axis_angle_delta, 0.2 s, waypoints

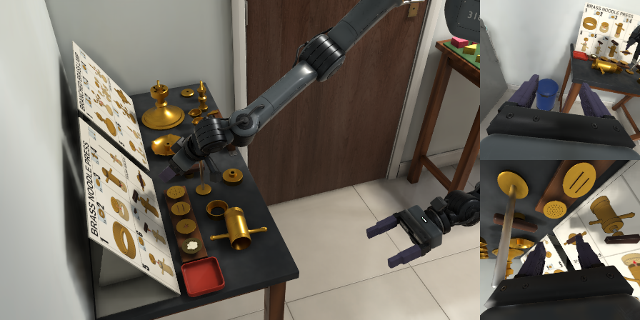R 640 -587 909, 13 -63 -76, 98 20 0, 59. L 528 -21 903, 82 -51 -26, -53 -85 0, 80. Base. Camera 1259 180 1750, -58 -49 -64, -63 77 -2

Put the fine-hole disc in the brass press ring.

right position: 0.0 0.0 -3.4
left position: 0.0 0.0 -3.4; rotation: -0.61 0.79 0.09 0.3
base: 0.0 0.0 0.0
